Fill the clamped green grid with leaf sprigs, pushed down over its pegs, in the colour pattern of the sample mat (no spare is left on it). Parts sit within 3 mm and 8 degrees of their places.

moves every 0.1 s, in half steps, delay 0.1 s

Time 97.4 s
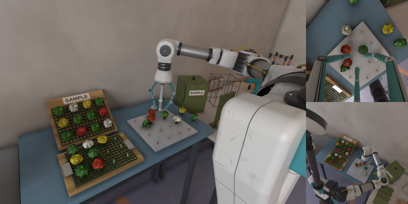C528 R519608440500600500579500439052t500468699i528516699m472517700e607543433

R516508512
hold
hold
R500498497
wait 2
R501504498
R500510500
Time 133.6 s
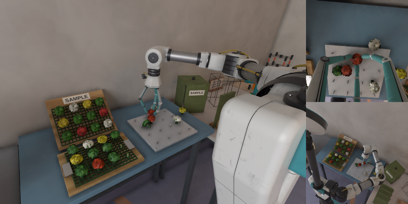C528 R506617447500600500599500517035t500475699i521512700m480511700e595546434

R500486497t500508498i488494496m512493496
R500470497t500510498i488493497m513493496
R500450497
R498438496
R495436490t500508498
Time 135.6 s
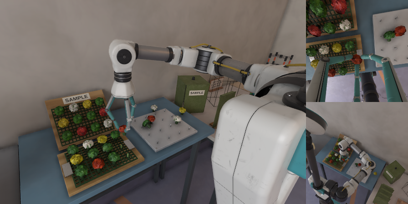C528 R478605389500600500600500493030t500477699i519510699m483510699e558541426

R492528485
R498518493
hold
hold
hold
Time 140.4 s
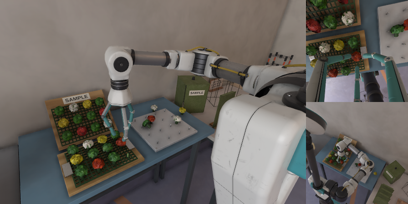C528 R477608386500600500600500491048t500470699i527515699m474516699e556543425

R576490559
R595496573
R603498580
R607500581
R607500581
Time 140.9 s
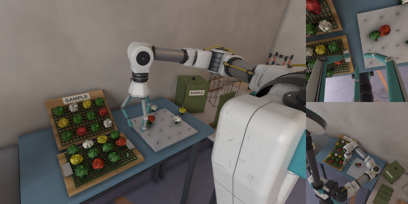C528 R497607402500600500600500491052t500468700i528516699m472516699e581543433

R607498581e630494510
R606498580e631492503
R604498581
R606498580
R603502580
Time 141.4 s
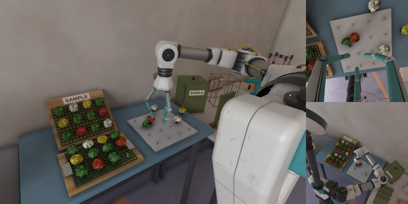C528 R519607418500600500600500491052t500468700i528516699m472516699e603542434

R598506576
R583512563
R564516548
R537514527
R518508513
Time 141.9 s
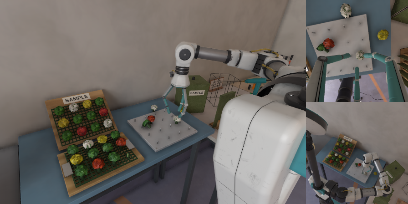C528 R538609433500600500600500491052t500468700i528516699m472516699e625542430

R506502502
hold
hold
hold
R498504499
R498512499
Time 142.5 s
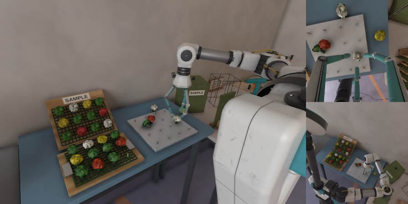C528 R539610434500600500600500491052t500468700i528516699m472516699e627543429

R500520500
R502524501
R503524500
R501522498t500503500i498499500m502499500
R500518497t500505500i496498500m504498500
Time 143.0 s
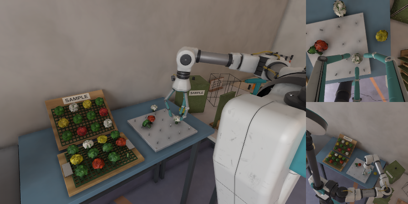C528 R539616435500600500600500491051t500469700i528516699m472516699e628545429

R498512496t500505500
Rt500505500i496498500m504497500
Rt500505500i496498500m504497500
Rt500505500i496498500m504498500
Rt500505500i496498500m504498500
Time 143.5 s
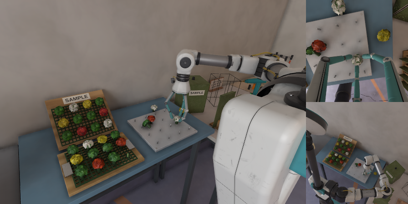C528 R539618435500600500600500491036t500477700i522513699m478512700e628545429

Rt500502499i498499499m502499499
R498496499t500505498i493495498m507495498
R498486499t500509497i488492496m513492496
R500474497
R500456497
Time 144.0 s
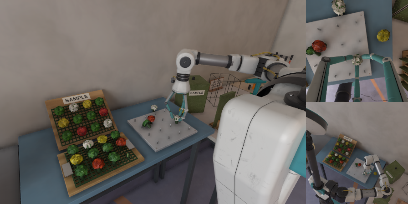C528 R539616435500600500600500491033t500478699i521512699m480511699e628545429

R500444497i488494497m511494497e506476500
R497438495
R492442488
R475456470
R459472450
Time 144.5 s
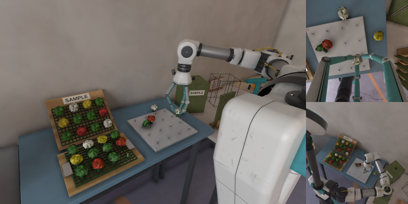C528 R538604433500600500600500491031t500479699i520511699m481511699e626540429

R436486428
R422492410
R416496402i489495496m510493496
R413498399e399500515
R413498399e397498511
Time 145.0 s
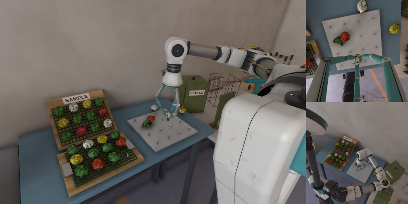C528 R524603418500600500600500491031t500480699i520511699m481511699e612541433

R413498399
R414498401
R414498401
R414498401
R414498401
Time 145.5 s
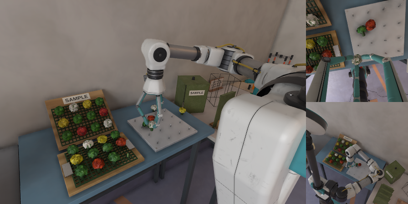C528 R503603394501600500600499491030t500480699i519511698m481510699e581540433

R416500402
R419504405i490495497m510495497
R429514417
R445526433
R465534458
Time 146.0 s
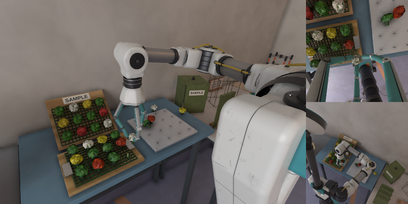C528 R487605377501600500600499491030t500480699i519511698m481510699e561541428

R481534476
R494526489
R497516495500500503500
R500506497
hold
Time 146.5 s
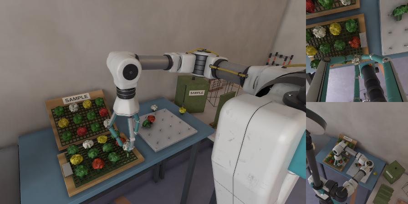C528 R484611373500600500600500491030t500480699i519511698m481510699e555545425

Rm511496497
hold
hold
R500500500
R500504500
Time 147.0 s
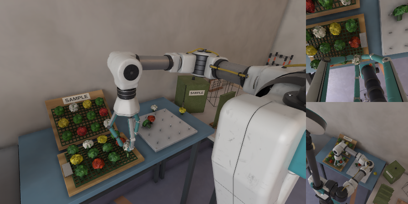C528 R484611373499600500600501491030t500480699i519511698m481511699e556545425

R500508500
R500510500
R500510500
R500508497
R500504497
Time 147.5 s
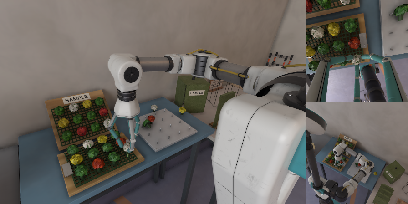C528 R484613374500600500600500491030t500480699i519511698m481511699e556546425

hold
hold
R500502497t500510497i485493495m514492495
R500506497t500520493i473486489m526485489
R500512497t500529489i462479482m537478482
R500518497t500529489i462478482m538478482
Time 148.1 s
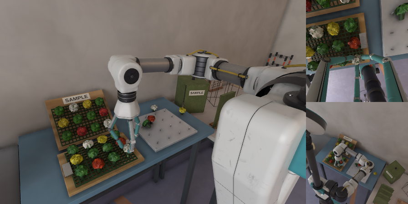C528 R484614373499600500600501491028t500482698i518512698m482511698e556546425

R500524497i462478482m537478482
R500528497
R500534497t500527490
R500532497t500528488i463477482
R500524497
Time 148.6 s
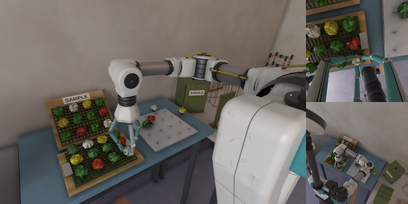C528 R484617373499600500600501491028t500482698i518512698m482510698e556548425

R501526498
hold
hold
R501516498
R501508498
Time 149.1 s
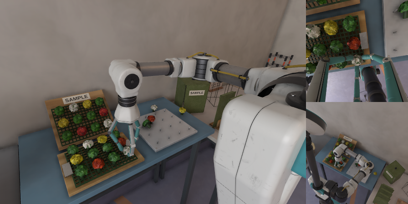C528 R484618373499600500600501491030t500480697i519512698m481511698e556548425

R500502497
R501498496t500523492i471483488m530483488
R501496496t500508498i490494497m511494497
R501496496t500499500i500500501m500499500
R503496497i501500500m499500500
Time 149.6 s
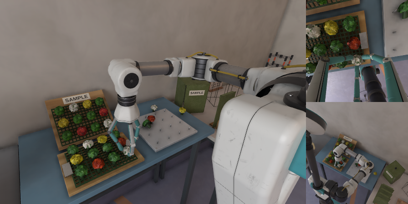C528 R484617373500600500600500491033t500478698i520513698m479511699e556548425

R503494497t500499500i501501500m499500500
Rt500499499i501501499m499501499
R503494497
Rm499501500
R503494497
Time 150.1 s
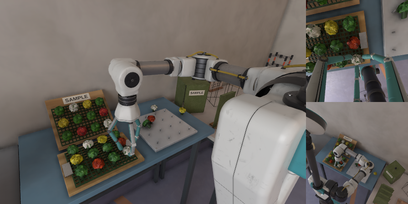C528 R484616373499600500600501491038t500475697i522514698m478512698e556548425

R501484498t500501500
R501470498
R500448497
R500430497t500495502i504502501m496502501
R500412497502500501500t500493502i505502501m496503501
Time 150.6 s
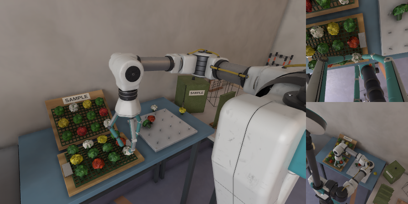C528 R485609373499600500600501491040t500475698i523514698m476513699e556544426

R504402498500500506500t500493502m496503501e509444505
R510400501502500515500i503501501
R517404505503500527500
R524420506504500535500
R526438510504500541500
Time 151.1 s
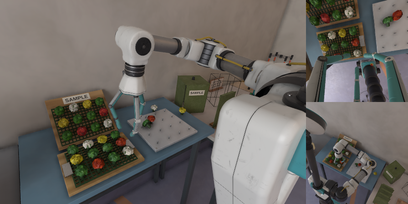C528 R486588374485599502599515491051t500468699i528516700m472516700e564533429

R528464511504500544500
R528482511504500544500
R525496508504500541500
R520500504502500534500
R511500502503500524500
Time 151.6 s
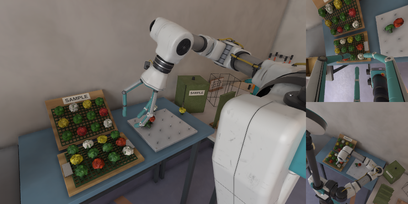C528 R490583377456589505589545492051t500468699i528516700m472516700e585536434

R506500500501500514500
hold
hold
hold
hold
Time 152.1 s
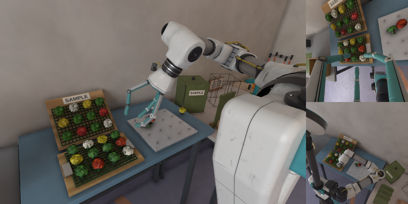C528 R491583378450586505586550492051t500468699i528516700m472516700e589538434

hold
hold
hold
hold
hold
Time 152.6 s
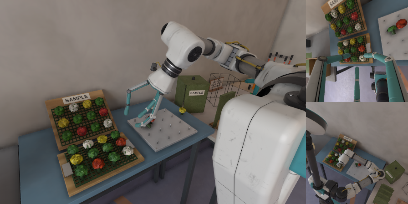C528 R491583378450587505586550492051t500468699i528516700m472516700e589538434

done
